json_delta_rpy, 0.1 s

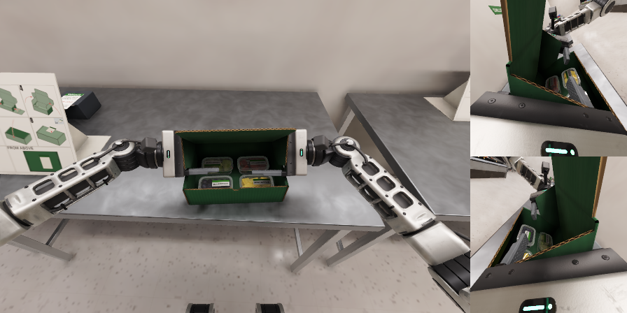R 438 -55 136, 7 99 -10, 74 2 68, 86. L 437 54 138, 13 -99 -10, -73 -2 -68, 75. Base. Head 0 48. Camera 119 0 479, 67 0 -74, 0 -100 0

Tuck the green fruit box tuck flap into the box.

{"right": {"position": {"x": -5.4, "y": -3.2, "z": 6.3}, "rotation": {"roll": -0.6, "pitch": 2.5, "yaw": -0.5}, "grip": 0.90}, "left": {"position": {"x": -0.2, "y": -0.3, "z": 1.1}, "rotation": {"roll": -0.1, "pitch": 0.2, "yaw": 0.1}, "grip": 0.59}}
